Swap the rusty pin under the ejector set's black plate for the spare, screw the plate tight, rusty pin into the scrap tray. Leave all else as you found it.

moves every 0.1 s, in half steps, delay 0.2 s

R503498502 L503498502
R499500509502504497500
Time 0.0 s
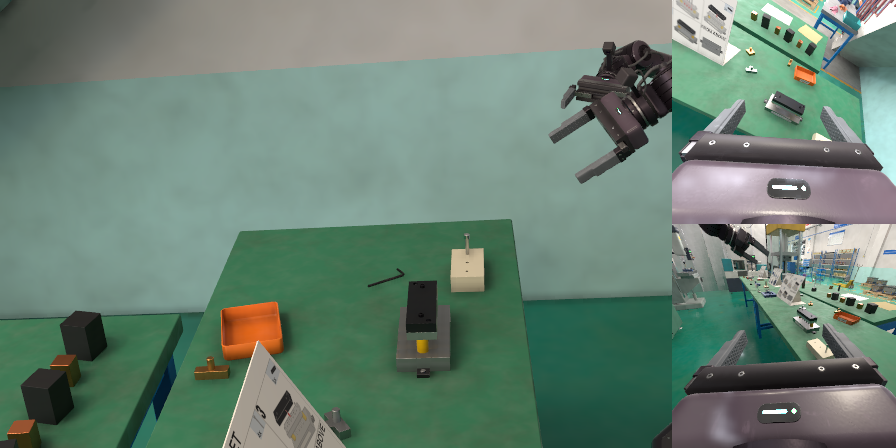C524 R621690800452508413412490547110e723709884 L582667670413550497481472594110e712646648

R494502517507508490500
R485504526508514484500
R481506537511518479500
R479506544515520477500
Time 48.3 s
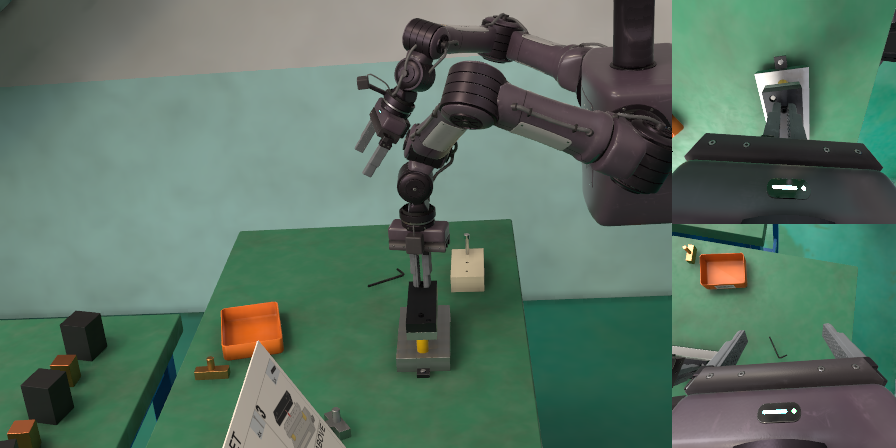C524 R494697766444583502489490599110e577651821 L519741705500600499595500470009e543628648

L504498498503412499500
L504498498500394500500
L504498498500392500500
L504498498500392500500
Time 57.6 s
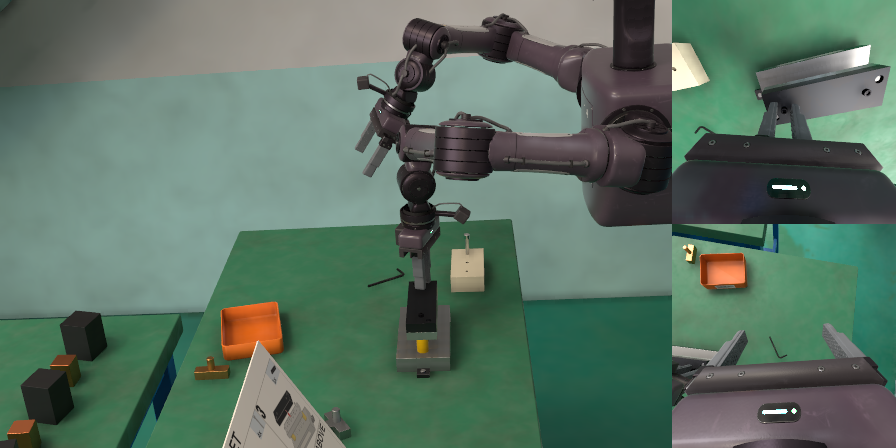C524 R494697766444583502489490599110e577651821 L519741705500600500460500408019e538647638

L501488498
L500478496500500500496
L500476488500504500500e505480492
L500478478502510501500e510468485
L499488461500518500500e512466477
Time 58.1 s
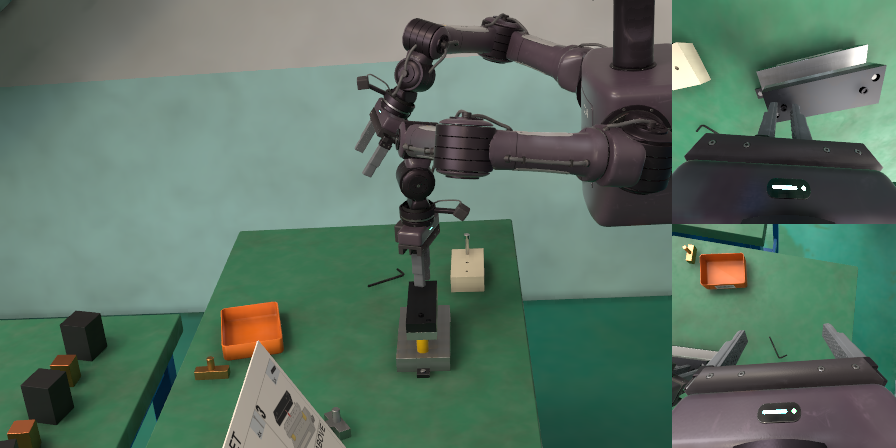C524 R494697766444583502489490599110e577651821 L519739705500600499460499408019e538645638

L499498447500526500500e513480465
L494502439500530500500e512492455
L494502439500530500500e514494457
L495504437500528500500e514496459
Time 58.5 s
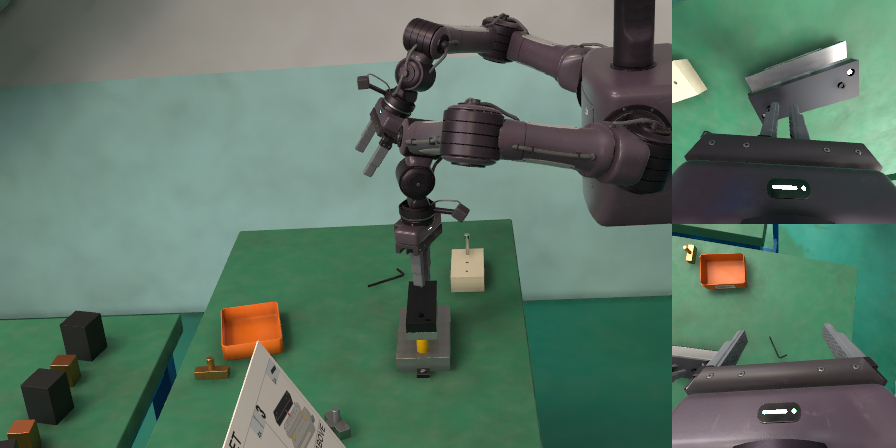C524 R494697766444583502489490599110e577651821 L519736697500600500448500414015e541639632

L497504438500528500500e514508452
L496504440500530500500e515508455
L498504444500536500500
L498502466500560500500
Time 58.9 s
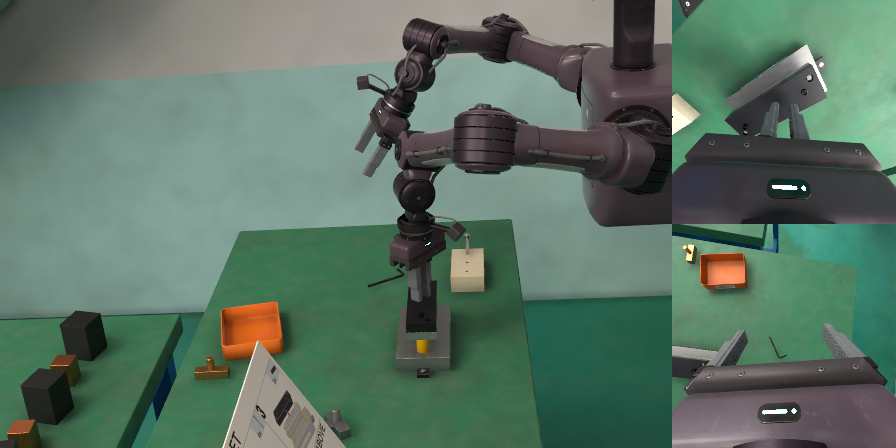C524 R494697766444583502489490599110e577651821 L517737684500600500430500428015e544639621

L500500488500586500500
L501498498499598502500e500480514
L501498503500602500500
L502498501500602500500
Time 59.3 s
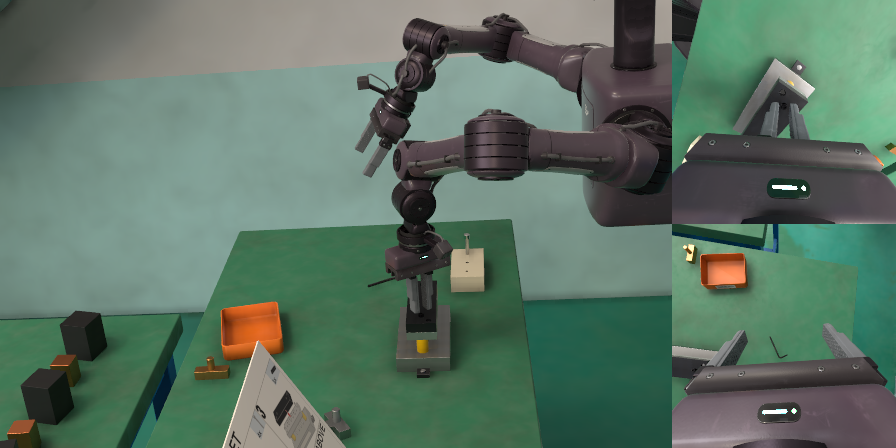C524 R494697766444583502489490599110e577651821 L516738676500600500406500467015e547638615

L503500499500600500500
L504500498500600500500e498504503
L501498498500600500500
L503498499500600500500
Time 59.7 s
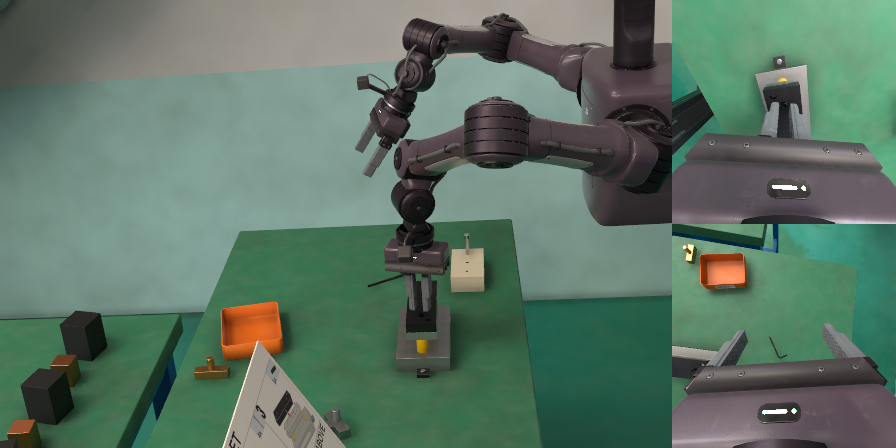C524 R494697766444583502489490599110e577651821 L516738676500600500410500544015e548634618

L503498499502602501500e497504501
L503498499502600501500
L501500498500600500500e496506502
L503500499499602502500
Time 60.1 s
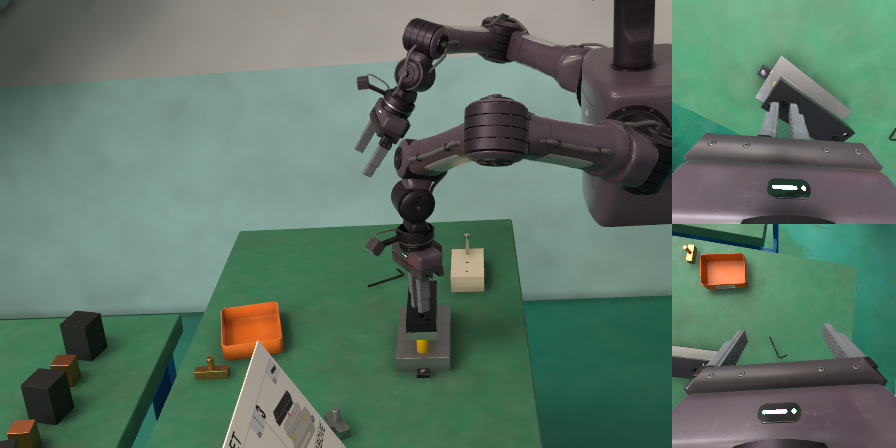C524 R494697766444583502489490599110e577651821 L516738676500600500467500594015e548634617

L503500499500602500500e498496506
L503498499500600500500e497506501
L501498498500600500500
L501498498500600500500e498500503
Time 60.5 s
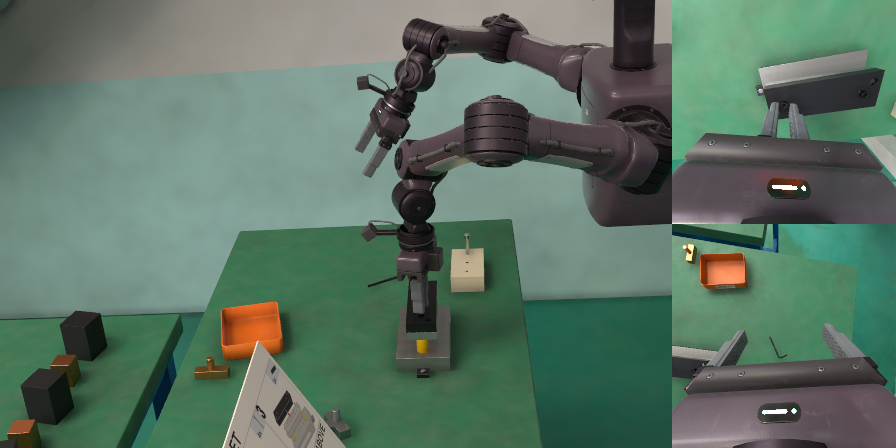C524 R494697766444583502489490599110e577651821 L516738676500600500543500590015e548633618

L503498499500600500500
L504500498500602500500e498500503
L503498499500602500500e497510498
L503498499501600498500
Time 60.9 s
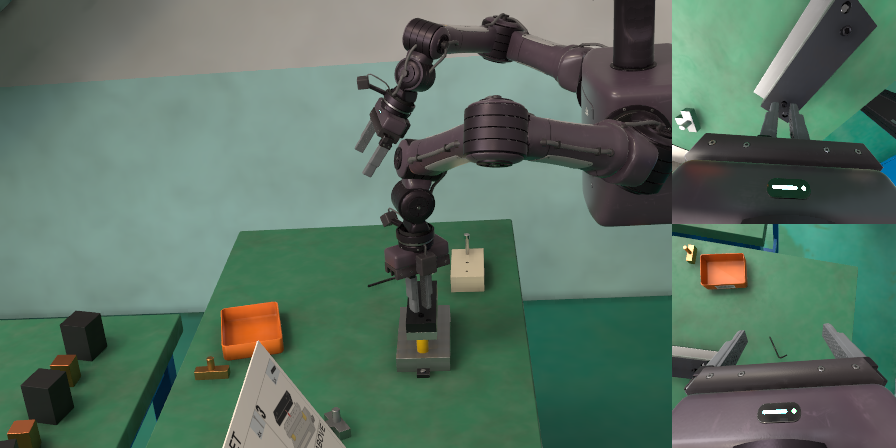C524 R494697766444583502489490599110e577651821 L516738676500600500594500534015e548633618

L501500498501600498500e498500503
L501498498500600500500e498502503
L503500499500594500500
L503506499500558500500
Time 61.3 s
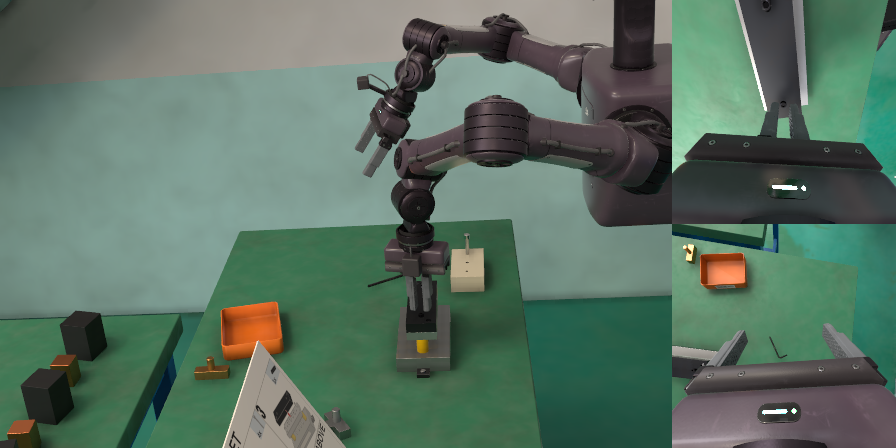C524 R494697766444583502489490599110e577651821 L516738676501600500591499458015e548634618

L503514499500520500500
L501518498
L501516498
L503508499
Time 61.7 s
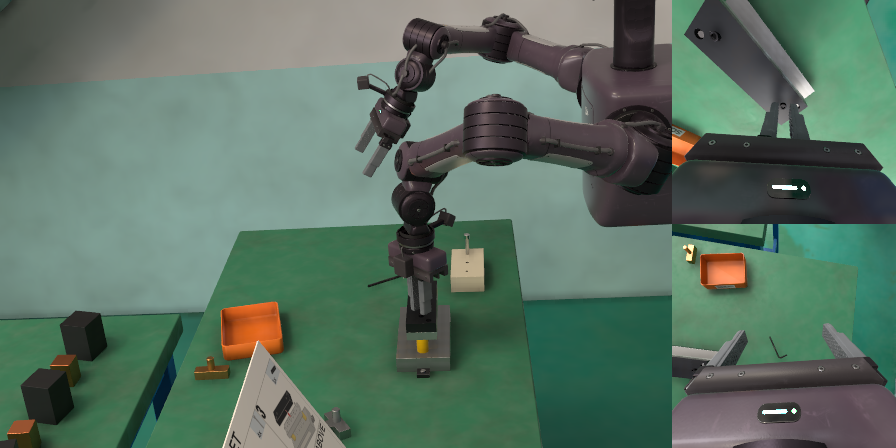C524 R494697766444583502489490599110e577652821 L516739676500600499563499422015e547634619

hold
hold
L501498498502500501485
hold
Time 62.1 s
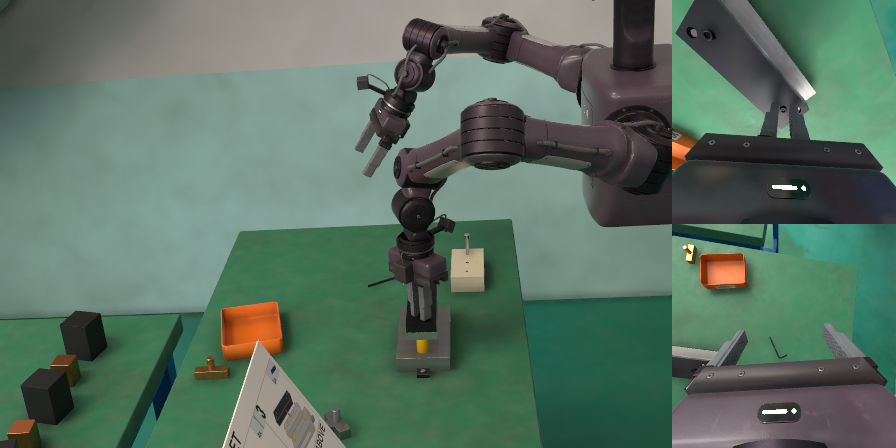C524 R494697766444583502489490599110e577652821 L516742676501600500563499422015e547635619

hold
hold
hold
hold
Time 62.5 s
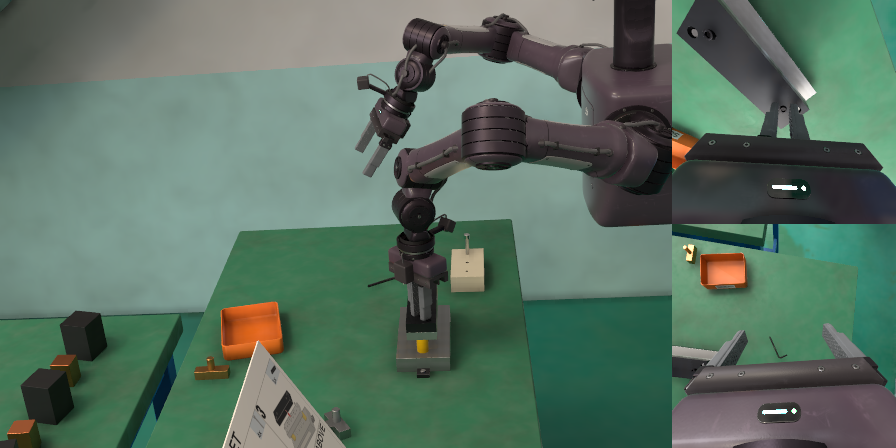C524 R494697766444583502489490599110e577652821 L516742676500600500563500422009e547635619

hold
hold
L504500498498452499500
L504500498498406499500
L504500498500394500500
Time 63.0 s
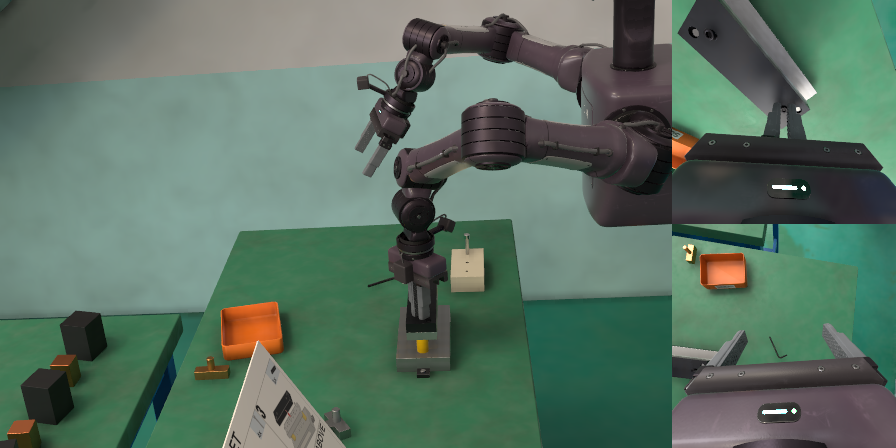C524 R494697766444583502489490599110e577652821 L516742676500600500567500426008e547635618

L504500498500392500500
L504500498500392500500e496518495
L504500498500392500500
L504500498500392500500
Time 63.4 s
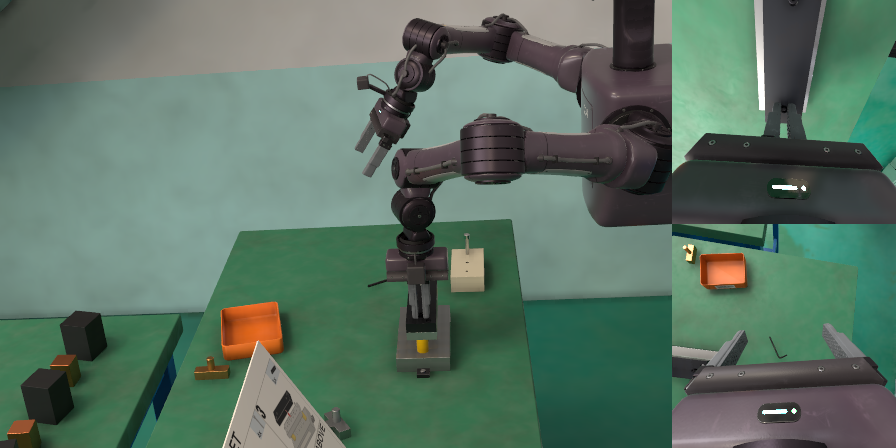C524 R494697766444583502489490599110e577652821 L516742676500600500600500499008e546640616

L503500499500392500500
L503500499500392500500
L503500499500392500500e497516498
L504500498500392500500e498502503
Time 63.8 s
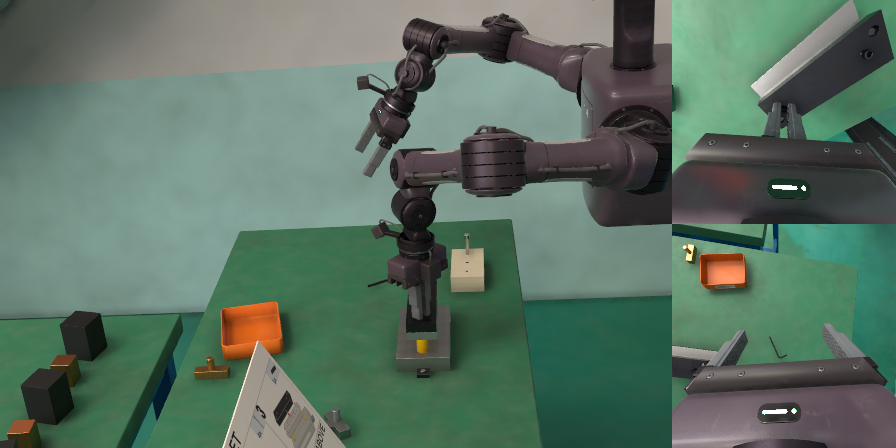C524 R494697766444583502489490599110e577651821 L516742676500600500568500573008e546644614

L502500497500392500500e498496506
L502500497500392500500
L502500497500392500500e497498508
L502500497500392500500
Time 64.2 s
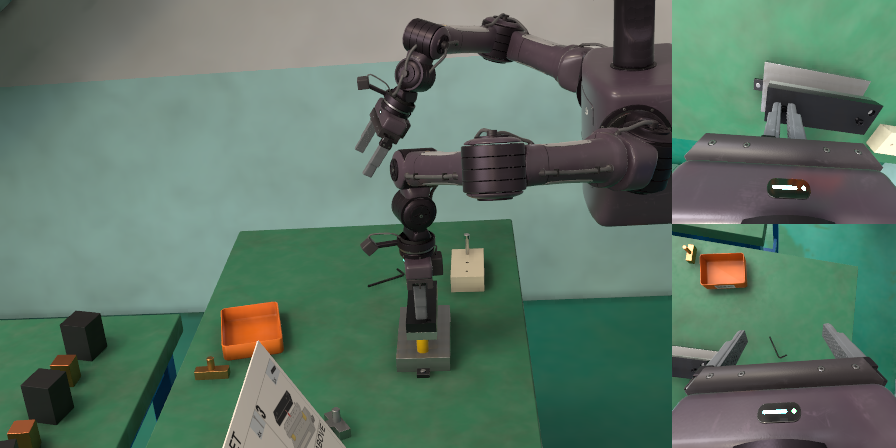C524 R494697766444583502489490599110e577651821 L516742676500600500491500600008e546646613

L502500497500392500500e497510501
L502500497500392500500e497496508
L502500497498392499500
L502500497498392499500e496504507
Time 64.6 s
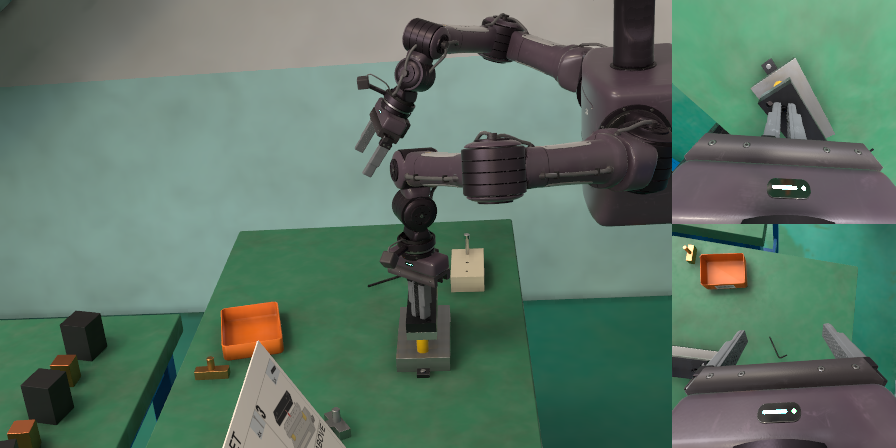C524 R494697766444583502489490599110e577651821 L516742676500600501420499560008e546647613

L502500497500392500500e498494506
L502500497500392500500
L502500497500392500500e497500505
L502500497500392500500e497492508
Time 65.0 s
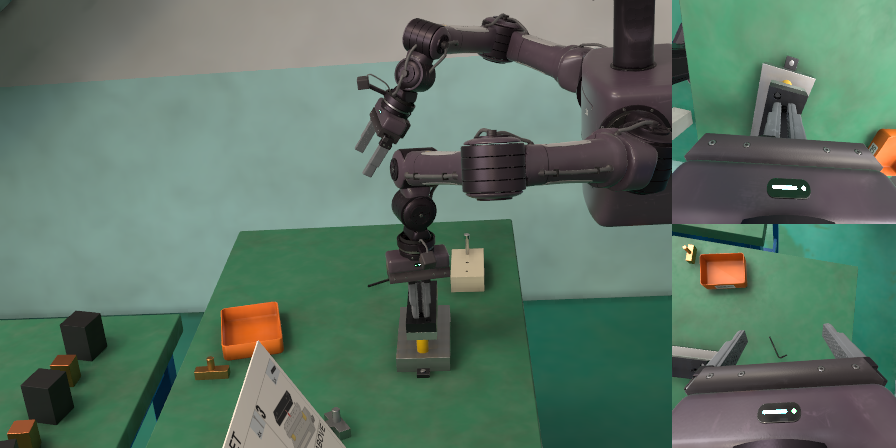C524 R494697766444583502489490599110e577652821 L516742676500600500402500481008e546646614

L504500498500392500500
L504500498500392500500
L504500498500400500510e496516502
L504500498500438500506
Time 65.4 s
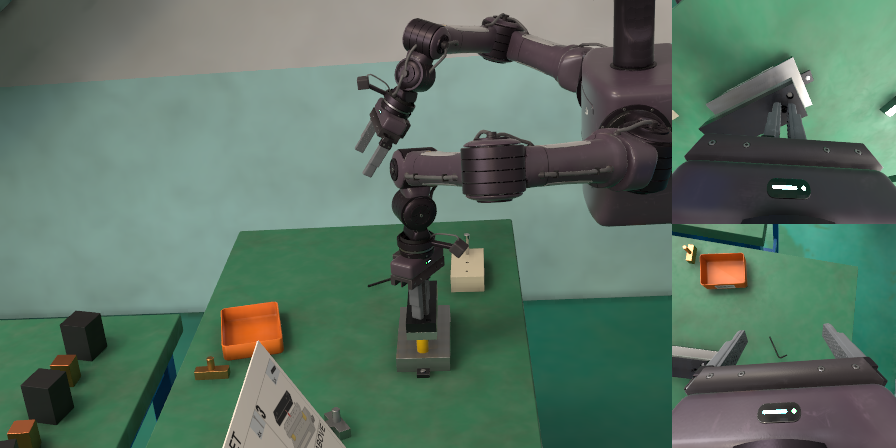C524 R494697766444583502489490599110e577651821 L516742676499600500449500414008e546646613

hold
L504500498501498498500
hold
L501498498500500500500
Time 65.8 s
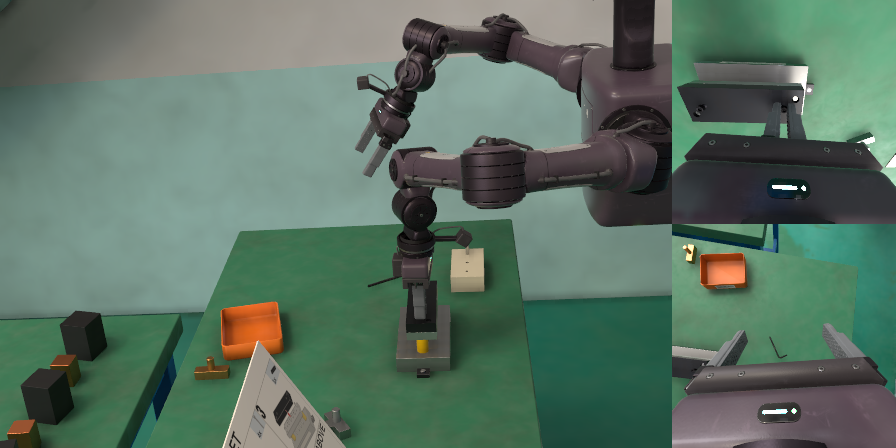C524 R494697766444583502489490599110e577651821 L516742676500600500484500401015e546648613

hold
hold
hold
hold
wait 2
